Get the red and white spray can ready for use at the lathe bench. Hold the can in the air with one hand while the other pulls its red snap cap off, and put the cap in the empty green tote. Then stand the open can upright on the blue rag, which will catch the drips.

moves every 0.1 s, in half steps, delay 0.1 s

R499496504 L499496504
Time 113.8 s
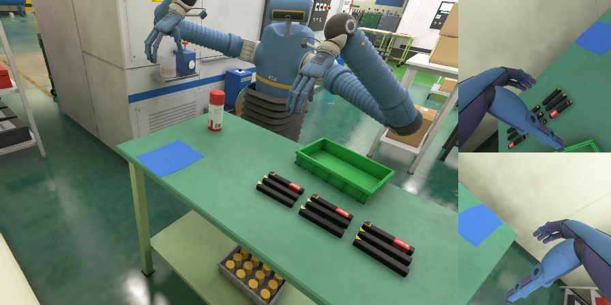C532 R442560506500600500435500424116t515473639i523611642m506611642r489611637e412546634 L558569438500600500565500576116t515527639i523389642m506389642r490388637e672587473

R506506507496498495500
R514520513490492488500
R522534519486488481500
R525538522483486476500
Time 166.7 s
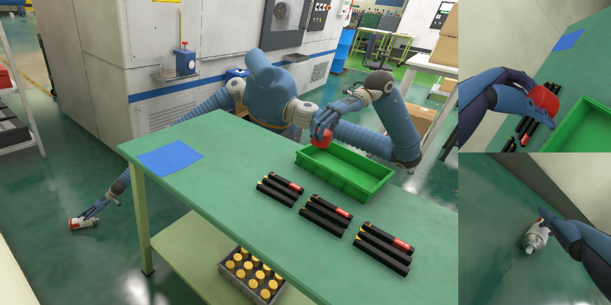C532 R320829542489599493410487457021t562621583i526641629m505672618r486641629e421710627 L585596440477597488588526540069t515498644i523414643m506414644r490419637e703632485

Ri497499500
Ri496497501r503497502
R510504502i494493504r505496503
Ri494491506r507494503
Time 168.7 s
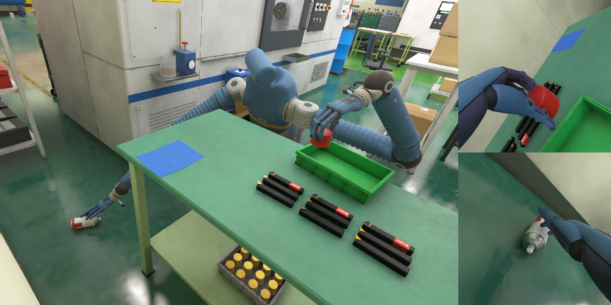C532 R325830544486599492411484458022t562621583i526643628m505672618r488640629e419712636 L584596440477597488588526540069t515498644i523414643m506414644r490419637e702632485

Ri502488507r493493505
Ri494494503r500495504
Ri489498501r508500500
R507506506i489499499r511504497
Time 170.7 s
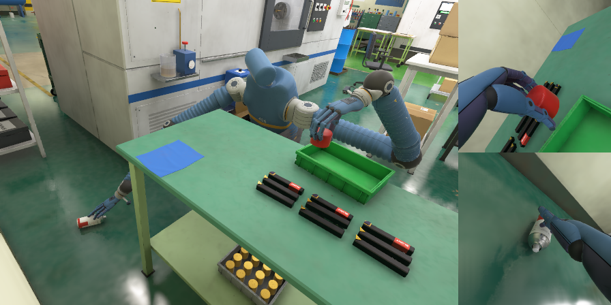C532 R335829548493600495410491456021t562621583i524642628m505672618r487649623e415710646 L585596440477597488588526540069t515498644i523414643m506414644r490419637e702632485

R516514508i494485508
Ri494486508
hold
hold
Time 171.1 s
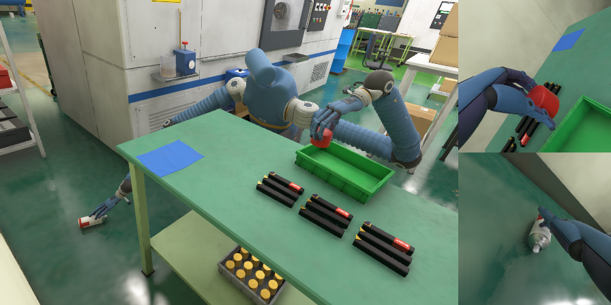C532 R336829548493600496410492457020t562621583i526640629m505672618r489649623e415709647 L585596440477597488588526540069t515498644i523414643m506414644r490419637e702632485

R512516509
R518514511505500487500i492486507
R521514514506500485500
R523514516506500485500i491487507
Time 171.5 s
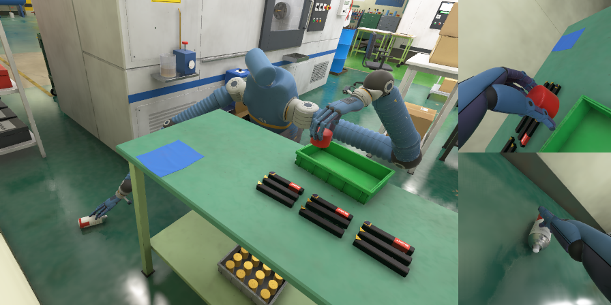C532 R336829548494600496410493457020t562621583i526640630m505672618r489649623e415709648 L584596440477597488588526540069t515498644i523414643m506414644r490419637e702632485

R527514517506500485500 L500496502
R528512518506502485500
R528512518506502485500i490488506
R528512520506500483500i490489505
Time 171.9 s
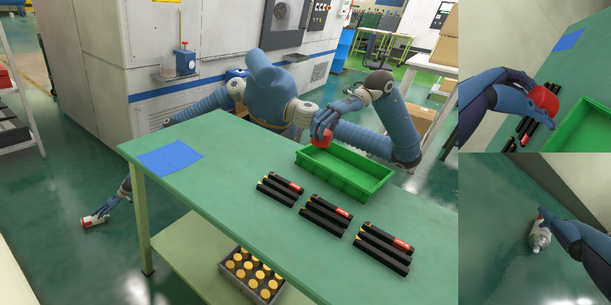C532 R340828550496600497410495456020t562621583i525639630m505672618r489649623e414708652 L585596440477597488588526540069t515498644i523414643m506414644r490419637e702632485

R528512520506500483500i491490505
R528512520506502483500i492491504
R528512520
R528512520506502485500i493492504
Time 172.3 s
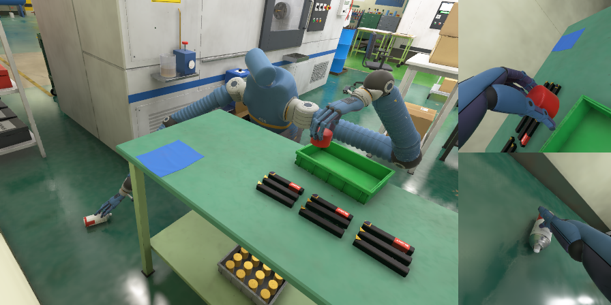C532 R343827553499600498410498456020t562621583i524639630m505672618r490650622e412707656 L585596440477597488588526540069t515498644i523414643m506414644r490419637e702632485

R527510517506502483500i494493504
R525510517i495494505
R523512516506502485500i496494505
R521512514i496494504
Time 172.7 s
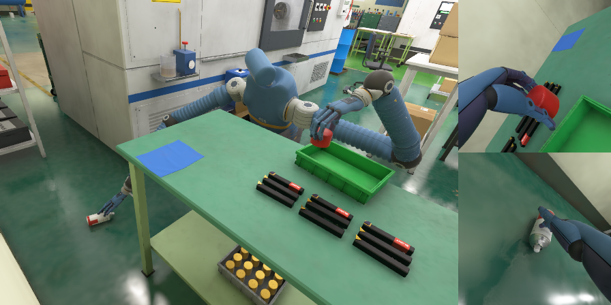C532 R347826556502600499410502456020t562621583i525640630m505672618r491651622e411705661 L585596440477597488588526540069t515498644i523414643m506414644r490419637e702632485

R518512511
R512514509505500487500i496497501
Ri496501498
Ri496502497
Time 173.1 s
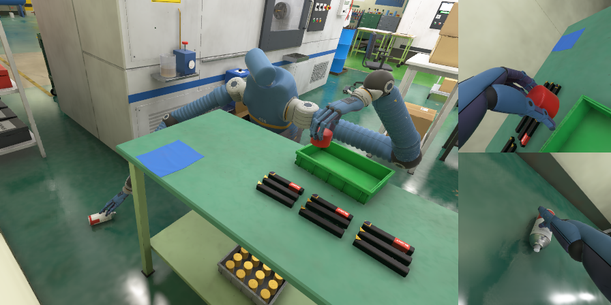C532 R349826557503600500410503456020t562621583i525639630m505672617r492651621e411705661 L585596440477597488588526540069t515498644i523414643m506414644r490419637e702632485

Ri495502497
Ri495500499m499500501
R511512505i496499502m499499502
R516512508i497495505m498498502
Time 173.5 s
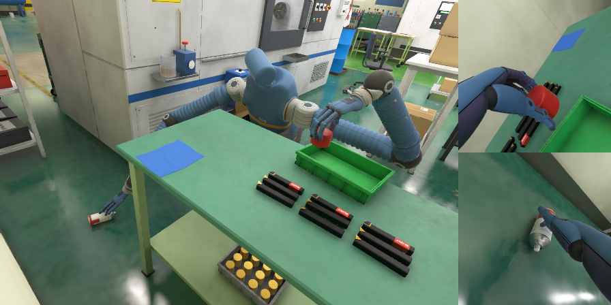C532 R349826557503600500410503456022t562621583i524642627m505673617r492651621e411705661 L585596440477597488588526540069t515498644i523414643m506414644r490419637e702632485

R520514511i498495505m498499500
R521514514i499492506m498501498
R523514514i499491506m498499500
R525512517505502487500i499492504m499499501
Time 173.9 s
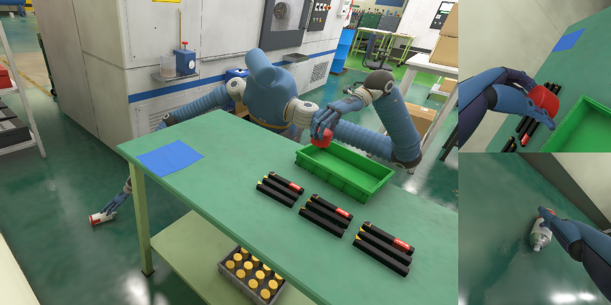C532 R351826558503600500410503456021t562621583i526640630m503673616r494651621e411704664 L585596440477597488588526540069t515498644i523414643m506414644r490419637e702632485

R528512518i498497501m500499501
R528514518i496502498m501500501
R529514516i495503496
R527512517i493504495m501499503
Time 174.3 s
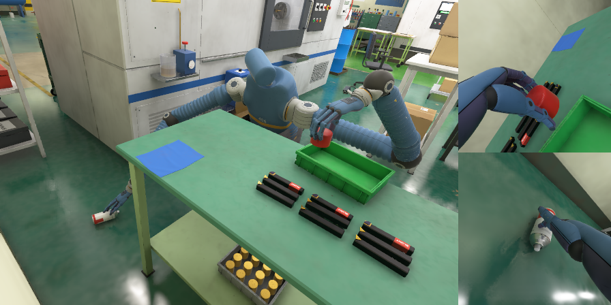C532 R355826560504600501410504456020t562621583i526639630m504673616r495653620e411704667 L585596440477597488588526540069t515498644i523414643m506414644r490419637e702632485

R527512517503502486500i494504496m500497504
R527512515i495503499m499495505
R527514515i499495505m497496505
R525514515i504495506m495496504
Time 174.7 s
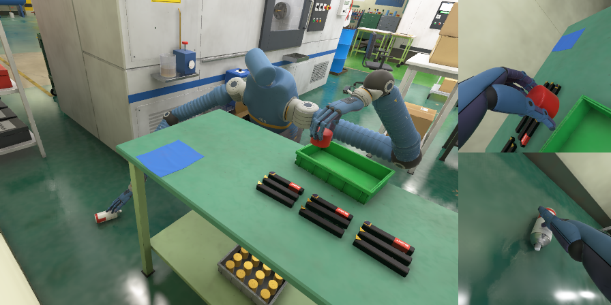C532 R358826562505600501410505456023t562621583i521644626m506673617r495653620e410704670 L585596440477597488588526540069t515498644i523414643m506414644r490419637e702632485

R523514516i508494506m493497502
R521514516i509492506m491501497
R517514513505502487500i505496502m491499499
R514512508i498503497m494499501
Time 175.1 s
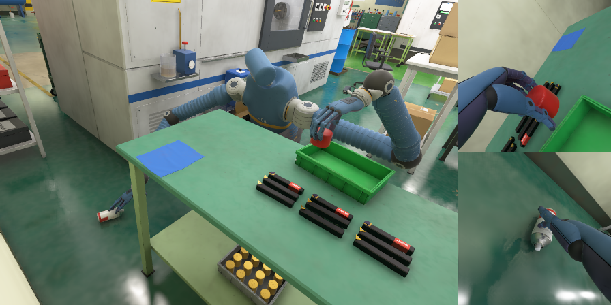C532 R361826564505600501410505456019t562621583i529637633m503673616r495653619e411703673 L585596440477597488588526540069t515498644i523414643m506414644r490419637e702632485

Ri495505496m498498503
Rm502497505
R509514506i498501499m503498503
hold
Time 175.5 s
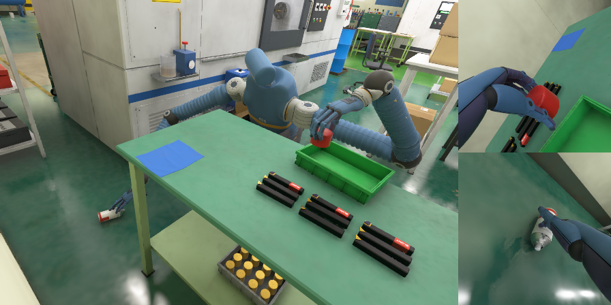C532 R362826565506600502410506456021t562621583i526639630m504674616r495653619e410703673 L585596440477597488588526540069t515498644i523414643m506414644r490419637e702632485

Rm500497504
R509512504m499496505
R507506504m498495506
R505502503m496493507
R505498503m495494505
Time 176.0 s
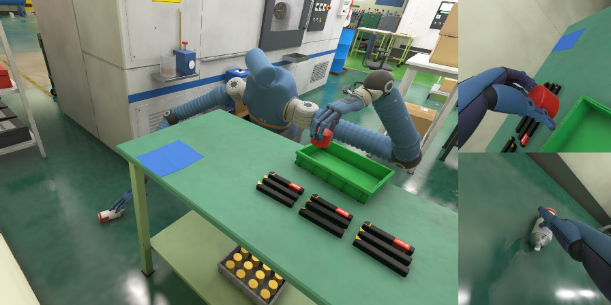C532 R361825565506600502410506456020t562621583i525640630m506673617r496652620e410703673 L585596440477597488588526540069t515498644i523414643m506414644r490419637e702632485

R505492503m494496503
R505486503m495499500
R501476502m497503497r502490506
R494462499m501504497r504492505
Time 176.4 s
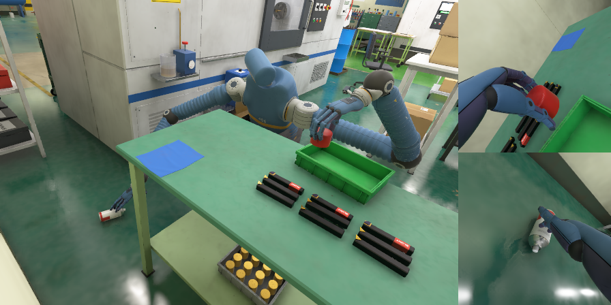C532 R362823565508600503410509457018t562621583i525640630m501668621r495643627e409701674 L584596440477597488588526540069t515498644i523414643m506414644r490419637e702632485

R485444494m503503498r505495502
R476428488
R472426487r502499500
R474432487
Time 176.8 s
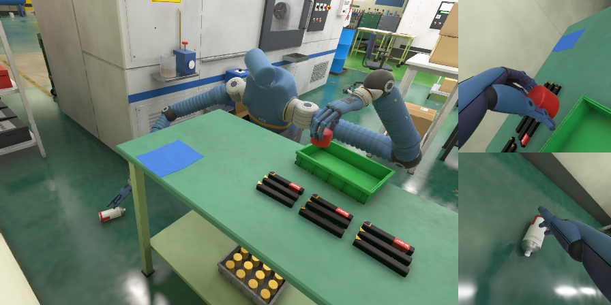C532 R358810563510599504410511457020t562621583i525640630m505673617r499633632e406694675 L585596440477597488588526540069t515498644i523414643m506414644r490419637e703632485

R482452491
R491478496
hold
R501500502
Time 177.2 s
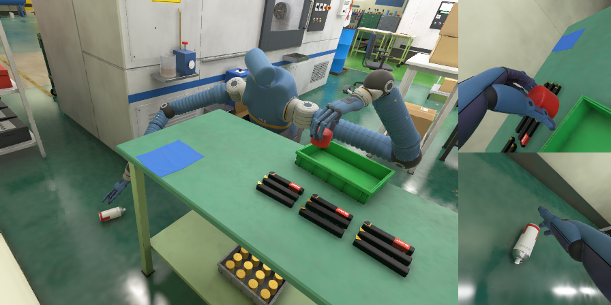C532 R355802561511599504410511457020t562621583i525640630m505673617r499634632e404691675 L585596440477597488588526540069t515498644i523414643m506414644r490419637e703632485

hold
Rt503498501i500499500
Rt522480511i499493504m500495505r501499500
Rt529444533i498483509m500474519r498494502
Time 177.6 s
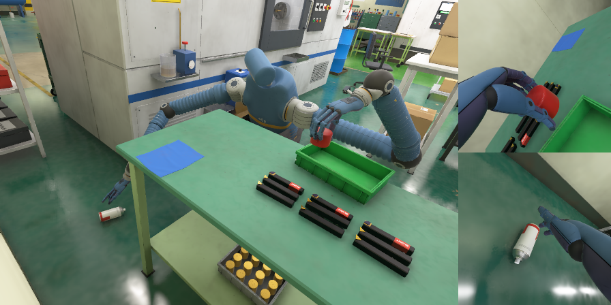C532 R355802561511599504410511457021t564619584i525639630m505673617r499633632e404691675 L584596440477597488588526540069t515498644i523414643m506414644r490419637e703632485

Rt504409551i498477511m501459522r494488504
Rt452390545i499480507m501450516r494487504
Rt429411520m500467506r494487503
Rt452450501i500496501m500484501r496491501
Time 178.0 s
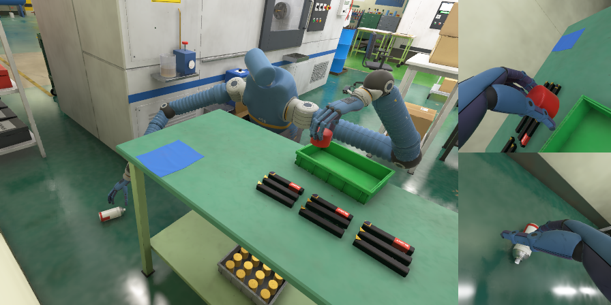C532 R355802561511599504410511457082t570525638i523615641m506628641r494621636e404691675 L584596440477597488588526540069t515498644i523414643m506414644r490419637e703632485

Rt482479495m500495500
Rt491493498
R500498500
R498498500498504501500
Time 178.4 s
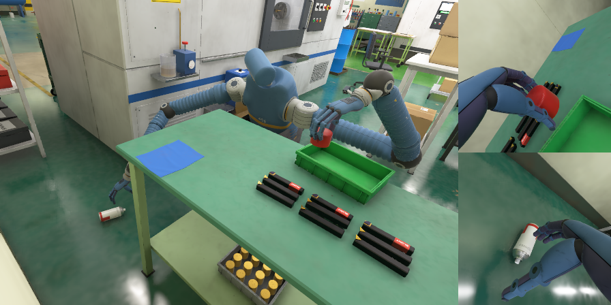C532 R355802561511599504410511457116t520473639i523611642m506611642r490612637e404691675 L584596440477597488588526540069t515498644i523414643m506414644r490419637e703632485

R494500500495512503500
R490504499493520504500
R488508499490528506500
R486508498490532506500
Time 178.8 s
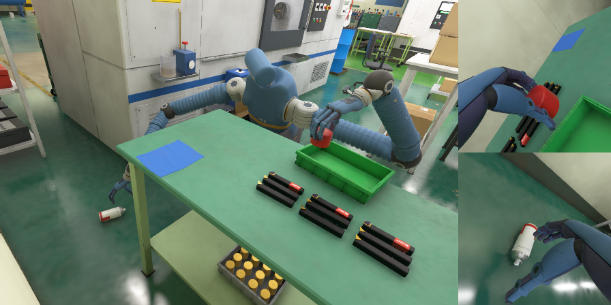C532 R353802560509600500407508464116t515473638i523611642m506611642r490612637e405693675 L584596440477597488588526540069t515498644i523414643m506414644r490419637e703632485

R484508498490534506500
R484506500490534508500
R485508500490534508500
R486508498490534508500
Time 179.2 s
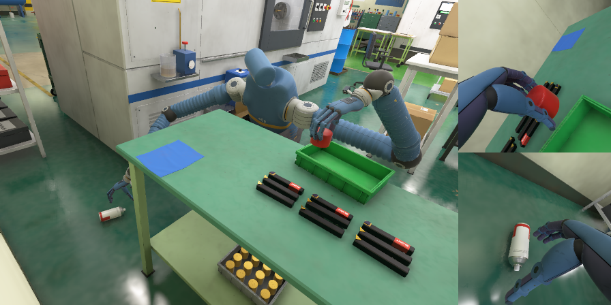C532 R350804559504599490401503488116t515473638i523611642m506611642r490612637e407697674 L584596440477597488588526540069t515498644i523414643m506414644r490419637e703632485

R486510498490532508500
R484508498490532508500
R485506496490534508500
R486508497490534508500
